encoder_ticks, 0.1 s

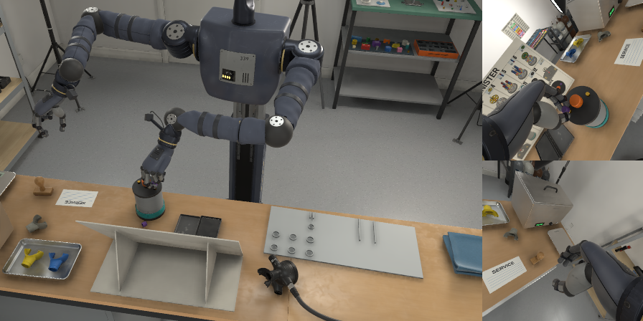R joints 55 96 -59 114 56 -74 77, 439 -541 232, 0 0 -100, 64 -77 0, 35, tips 15 22 124, 24 72 126, 7 72 126, -10 40 66, -22 39 59. L joints 77 -1 -93 90 41 -77 77, 491 -163 147, 0 0 -100, -94 35 0, 8, tips 15 -36 124, 24 -59 125, 6 -58 125, -10 -42 56, -22 -42 51. Torso joints 835. Base. Camera 1375 335 1112, -73 -18 -66, -26 96 3
2670,3136,1381,3349,2681,1204,2919,35,15,22,124,24,72,126,7,72,126,-10,40,66,-22,39,59,2927,2033,989,3074,2520,1172,2923,8,15,-36,124,24,-59,125,6,-58,125,-10,-42,56,-22,-42,51,835,0,0,2048

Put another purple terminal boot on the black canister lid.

2670,3136,1381,3349,2682,1204,2919,35,15,22,124,23,72,126,7,72,126,-10,40,66,-21,39,59,2922,2032,987,3065,2521,1177,2918,0,17,-49,120,23,-52,123,6,-52,122,-10,-42,56,-21,-41,51,835,0,0,2048
